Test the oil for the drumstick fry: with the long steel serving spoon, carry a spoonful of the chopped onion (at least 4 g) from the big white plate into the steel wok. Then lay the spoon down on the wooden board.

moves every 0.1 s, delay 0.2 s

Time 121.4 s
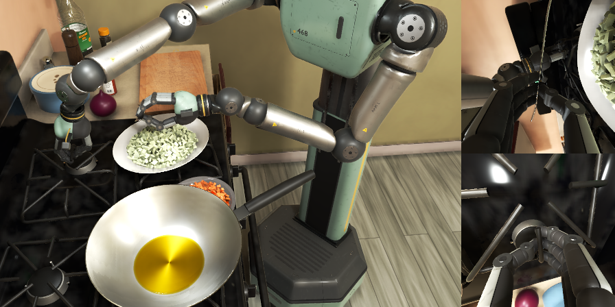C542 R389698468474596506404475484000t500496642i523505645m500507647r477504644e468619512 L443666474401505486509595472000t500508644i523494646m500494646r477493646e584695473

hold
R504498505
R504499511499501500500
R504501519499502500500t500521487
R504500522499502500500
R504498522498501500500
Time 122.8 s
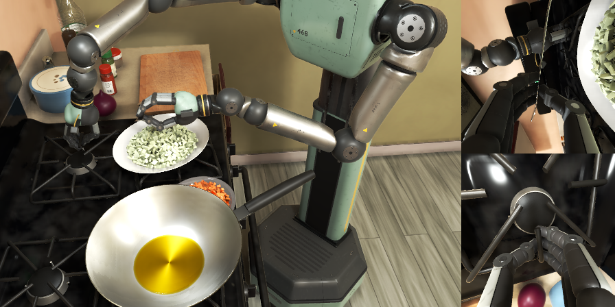C542 R390700486474597503404475489000t500496642i523504645m500507647r477503644e450612543 L443666473401505486509595472000t500508644i523494646m500494646r477493646e585695473

R506502518497502500500
R506502517t500521488
R506502516498501499500i500485492
R505501512497500499500 Lt500475484i500513493m500514493
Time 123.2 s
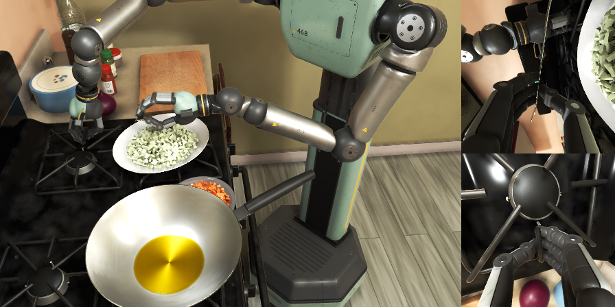C542 R391701494474597501404474492000t500496642i523504645m500507647r477503644e447612554 L443666474401505486509595472000t500508644i523494646m500494646r477493646e585695473

R504500507498500500500
hold
hold
hold
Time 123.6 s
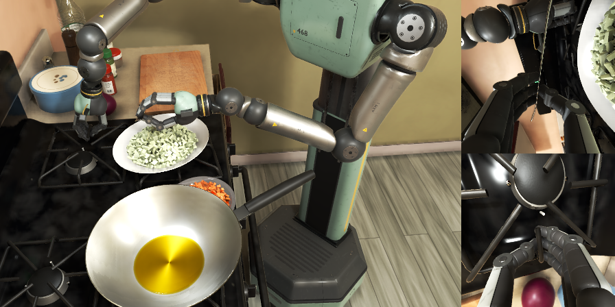C542 R392703499475597498403475494000t500496642i523504645m500507647r477503644e445612562 L443666474401505486509595472000t500508644i523494646m500494646r477493646e585695473

hold
R501497500
R500497499
R500497499
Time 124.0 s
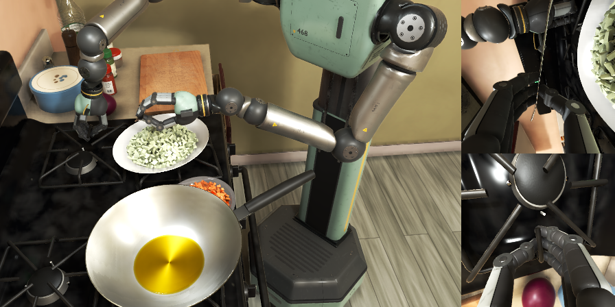C542 R392703499475597498403475494000t500496642i523504645m500507647r477503644e445612562 L443666473401505486509595472000t500508644i523494646m500494646r477493646e585695473

hold
hold
hold
R502500501499500500500
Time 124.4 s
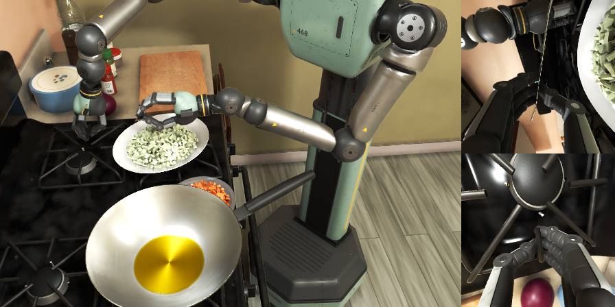C542 R391703499475597498403475494000t500496642i523504645m500507647r477503644e445612561 L443666474401505486509595472000t500508644i523494646m500494646r477493646e585695473

R501502501497500500500
R501504502496500500500
R501504502496500500500t500516491i500488494m500486493r500491496
Rt500505498i500496498m500495498r500497499
R502499500t500499500i500501500m500501500r500501500
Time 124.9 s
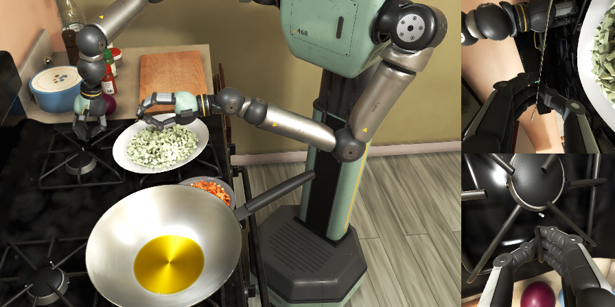C542 R391704499475597495403475495000t500496642i523504645m500507647r477503644e445613564 L443666473401505486509595472000t500508644i523494646m500494646r477493646e585695473

hold
Rt500500499r500500499
Rt500500499i500500499m500501499r500500499
Rt500498499i500502499m500502499r500502499
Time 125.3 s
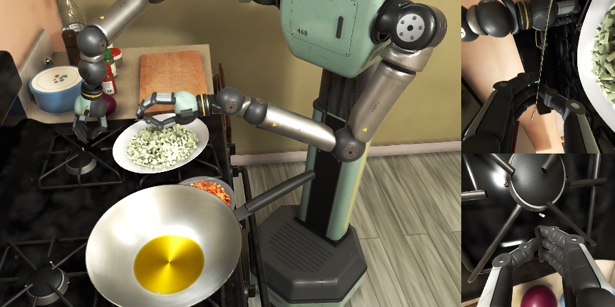C542 R391705499475597493403475495000t500494643i523506645m500509648r477506645e445614565 L443666474401505486509595472000t500508644i523494646m500494646r477493646e585695473

R502498501t500492501i500507500m500507499r500507500
Rt500486502i500513501m500509500r500513501
Rt500486502i500514501m500507500r500514502
Rt500492501i500507501r500508501
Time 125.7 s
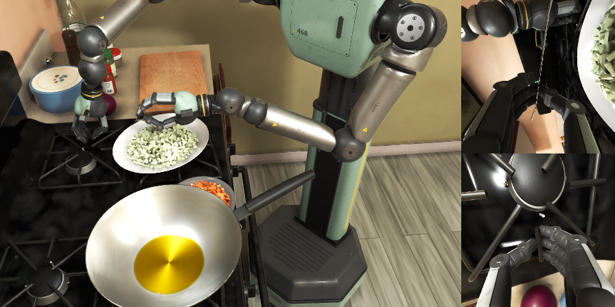C542 R391705499475597493403475495005t500490643i523510645m500513647r477510645e445614565 L443666474401505486509595472000t500508644i523494646m500494646r477493646e585695473

Ri500501501r500502501
hold
Rr500498500
hold
Rr500499500
hold
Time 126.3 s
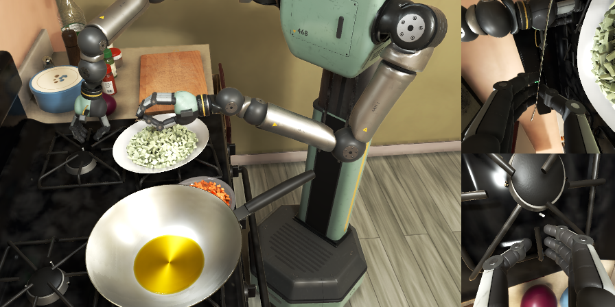C542 R391705499475597493403475495020t500480644i523518647m500518647r477518646e445614565 L443666474401505486509595472000t500508644i523494646m500494646r477493646e585695473

hold
R502497500
R503493501
R505488501
R506484501
R505482501
R505481504e500491501
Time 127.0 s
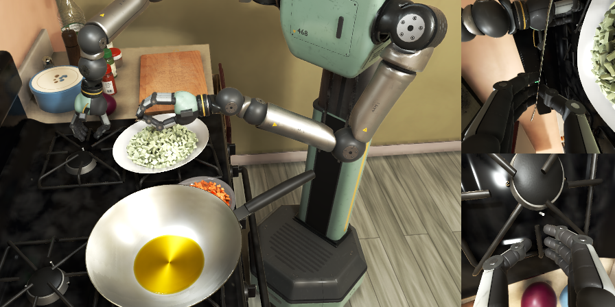C542 R392703499475597493403475495020t500480644i523518647m500518647r477518646e445613566 L443666474401505486509595472000t500508644i523494646m500494646r477493646e585695473

R506479506e501488506
R506475508
R506474510
R505477509
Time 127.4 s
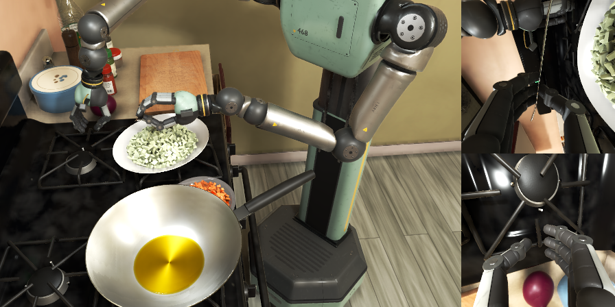C542 R393695501475597493403474495020t500480644i523518647m500518647r477518646e445609569 L443666474401505486509595472000t500508644i523494646m500494646r477493646e585695473

R504484507
R503490503
hold
hold
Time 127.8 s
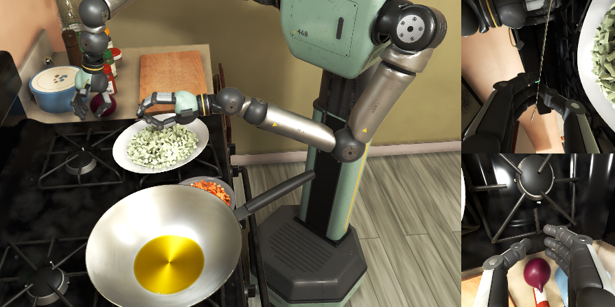C542 R394686504475597493403474495020t500480644i523518647m500518647r477518646e446605574 L443666474401505486509595472000t500508644i523494646m500494646r477493646e584695473

hold
L509496494499498501500
L516493487498496501500
L523490479497493501500
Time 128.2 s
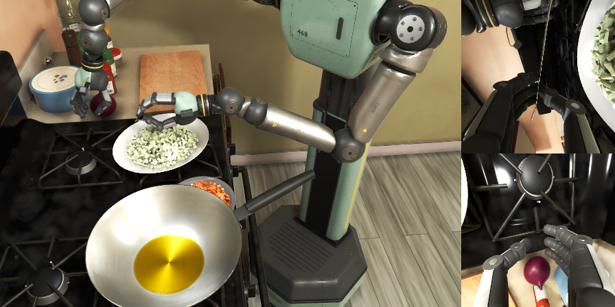C542 R395685504475597493403475495020t500480644i523518647m500518647r477518646e446605574 L443666473401505486509595472000t500508644i523494646m500494646r477493646e584695473

L528486472496491501500
L531486469495491501500
L531486469495491501500
L531486468496490501500
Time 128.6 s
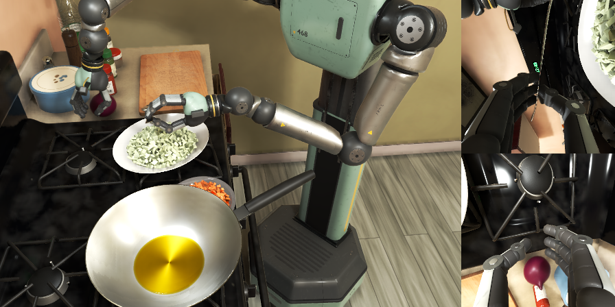C542 R395685505475597493403475495020t500480644i523518647m500518647r477518646e446605574 L451662465403503477511594468000t500508644i523494646m500494646r477493646e590697471

L530487467496491501500
L527489466495494500500
L525491462495496500500
L522493460495499500500
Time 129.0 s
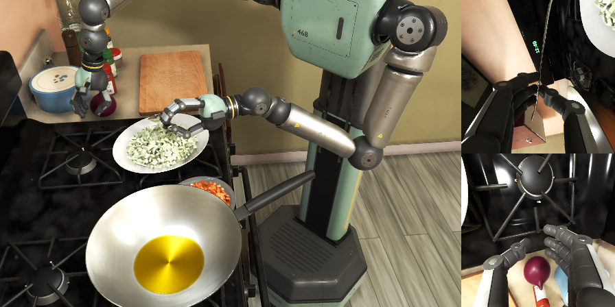C542 R395685504475597493403475495020t500480644i523518647m500518647r477518646e446605574 L464657451407501464515592463000t500508644i523494646m500494646r477493646e597698467

L519495461496500500500
L514503470496500500500e522491476
L509510483497501501500e517493486
L504516496
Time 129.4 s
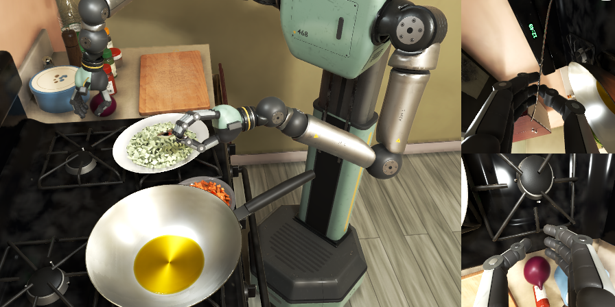C542 R395685504475597493403475495020t500480644i523518647m500518647r477518646e446605574 L474654434408498461517589457000t500508644i523494646m500494646r477493646e607696456

L500519506t500475485i500512495r500519490
L497520510500500500500
L497520510
L497517511
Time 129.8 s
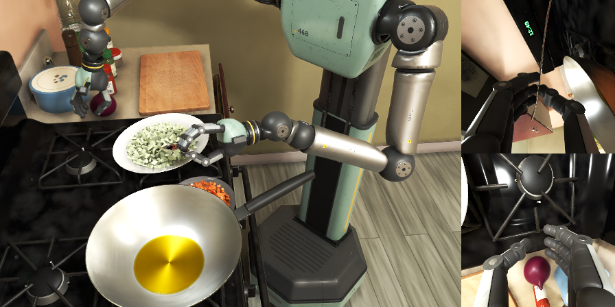C542 R395685504475597493403475495020t500480644i523518647m500518647r477518646e446605574 L475660431407497462516587454000t500508644i523494646m500494646r477493646e613695455

L497514512501500500500i500514493r500517491
L496511514502500501500
L495507516502500501500
L495504516502500501500
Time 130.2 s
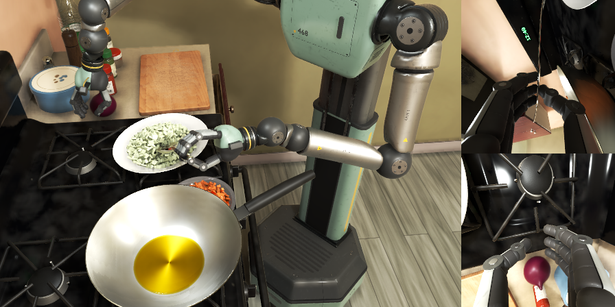C542 R395685504475597493403475495020t500480644i523518647m500518647r477518646e446605574 L473668435408497462516588454000t500508644i523493647m500494646r477495645e612697459

L495504516502500501500
L495504516503500501500
L495505515504500501500
L497507512506500503500
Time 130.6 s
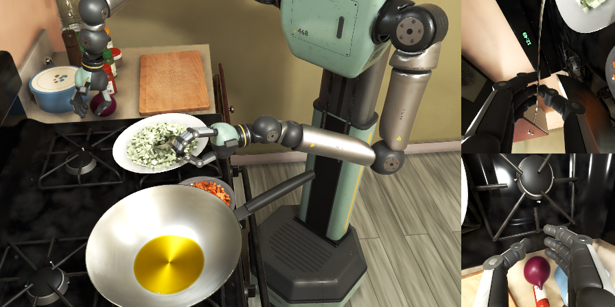C542 R395685504475597493403475495020t500480644i523518647m500518647r477518646e446605574 L470671442408497462514589457000t500508644i523493647m500494646r477495645e609699465

L499510508508500504500
L500512505511500505500
L500512503513500506500i500516492
L501502501515500506500
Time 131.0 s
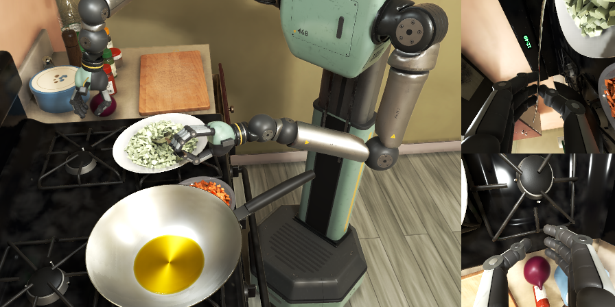C542 R395686505475597493403475495020t500480644i523518647m500518647r477518646e446605574 L468674447408497461511593465000t500508644i523493647m500494646r477494645e608700470

L502490499517500505500
L503481498518499505500
L504477497518499505500i500513493
L505475495518499504500
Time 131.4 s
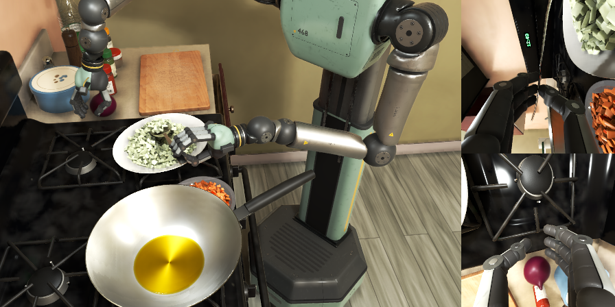C542 R395685504475597493403475495020t500480644i523518647m500518647r477518646e446605574 L468676447408498461503599486000t500508644i523494646m500494646r477493646e607701475

L505475494517500503500
L504480495513500502500
L503485496510499502500
hold
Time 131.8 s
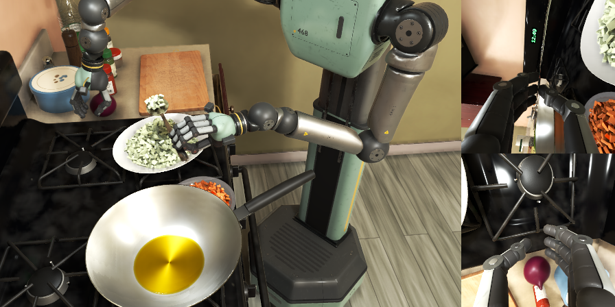C542 R395685505475597493403475495020t500480644i523518647m500518647r477518646e446605574 L469666445408503460498599512000t500508644i523494646m500494646r477493646e603701479

L502496500
hold
hold
hold
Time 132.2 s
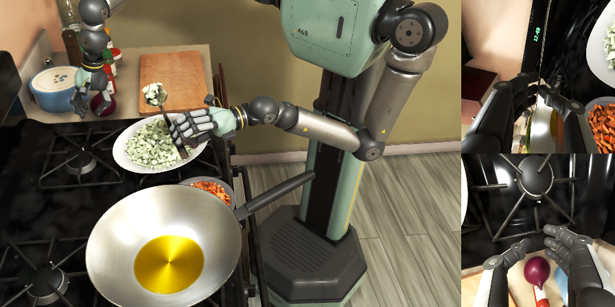C542 R395686504475597493403475495020t500480644i523518647m500518647r477518646e446605574 L469663444409505460496598521000t500508644i523494646m500494646r477493646e601701480

hold
hold
L501496498502501502500
L500494495504502504500
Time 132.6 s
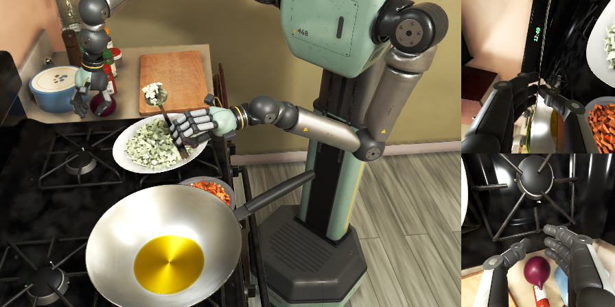C542 R395685504475597493403475495020t500480644i523518647m500518647r477518646e446605574 L469663444409505459496598520000t500508644i523494646m500494646r477493646e601701480

L499491494505502505500
L498491494505502505500
L498490493506503506500
L499490493506503506500
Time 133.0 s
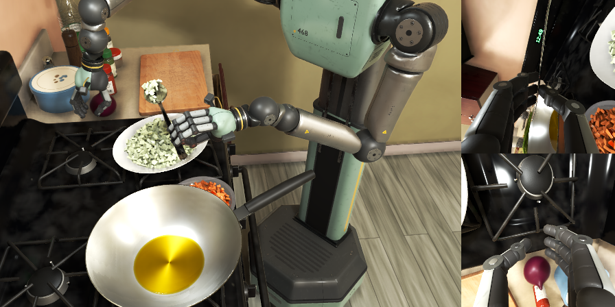C542 R395685504475597493403475495020t500480644i523518647m500518647r477518646e446605574 L468661443408503462492597525000t500508644i523494646m500494646r477493646e601701479

L500492494505502505500e498498491
L500493496503501504500
L501495497502501503500
L501498499
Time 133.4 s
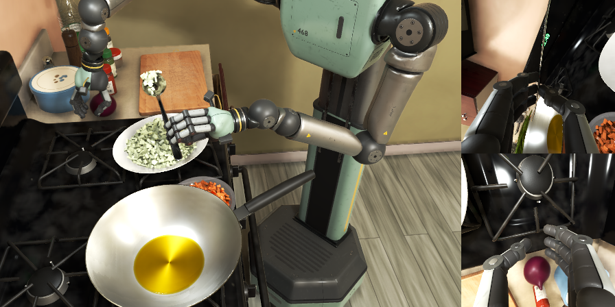C542 R395685504475597493403475495020t500480644i523518647m500518647r477518646e446605574 L467657440406498465486593533000t500508644i523494646m500494646r477493646e601700476

hold
hold
hold
hold
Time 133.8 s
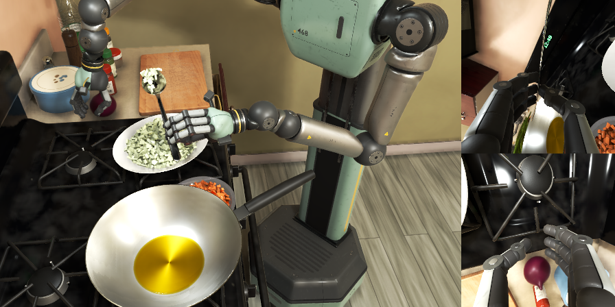C542 R395685504475597493403475495020t500480644i523518647m500518647r477518646e446605574 L467656439406496466484593534000t500508644i523494646m500494646r477493646e600700475

hold
Le502496479
Le505491458
L502499499e505487451
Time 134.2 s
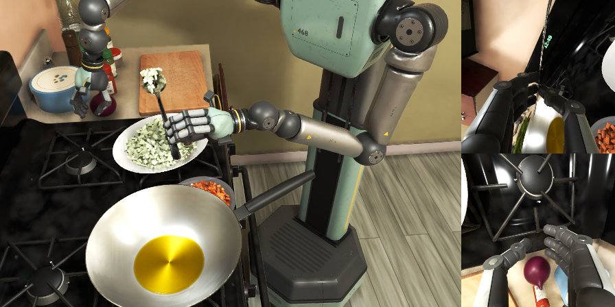C542 R395685504475597493403475495020t500480644i523518647m500518647r477518646e446605574 L467656439406496466484593534000t500508644i523494646m500494646r477493646e600700475

Le503483451
L502498500e501480454
Le499477455
Le497475459
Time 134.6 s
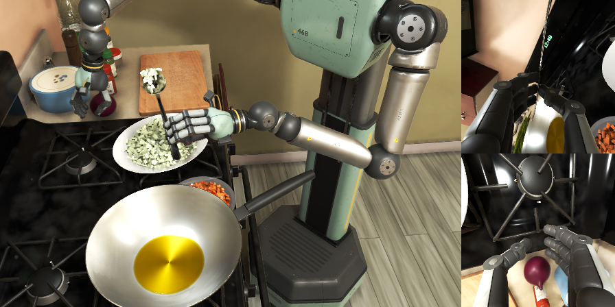C542 R395685504475597493403475495020t500480644i523518647m500518647r477518646e446605574 L467656439406496466484593534000t500508644i523494646m500494646r477493646e603695456

Le495472461
Le493471464
L502498499e492469466
L502498500500500500500e490467469
